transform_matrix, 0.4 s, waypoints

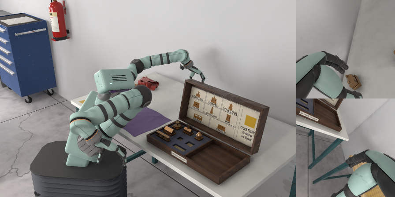R 258 -388 186, 0 0 -100, 100 0 0, 81, tips 13 -10 103, 18 89 104, 3 90 105. L 614 559 120, -1 -1 -100, -100 -3 1, 54, tips 13 -6 105, 18 -73 105, 3 -73 105. Base. Camera 520 -1407 953, -10 90 -43, 99 10 -3
right matrix: 0.001 1.000 0.000 0.258 1.000 -0.001 0.001 -0.388 0.001 0.000 -1.000 0.186; gripper: 0.081; thumb: 0.013 -0.010 0.103; index: 0.018 0.089 0.104; middle: 0.003 0.090 0.105
left matrix: 0.026 -1.000 -0.008 0.614 -1.000 -0.026 -0.013 0.559 0.012 0.009 -1.000 0.120; gripper: 0.054; thumb: 0.013 -0.006 0.105; index: 0.018 -0.073 0.105; middle: 0.003 -0.073 0.105
base: 0.000 0.000 0.000

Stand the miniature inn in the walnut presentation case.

right matrix: 0.001 1.000 -0.002 0.258 1.000 -0.001 0.002 -0.389 0.002 -0.002 -1.000 0.186
left matrix: 0.029 -1.000 0.000 0.669 -1.000 -0.029 -0.004 0.603 0.004 0.000 -1.000 0.097; gripper: 0.055; index: 0.018 -0.074 0.105
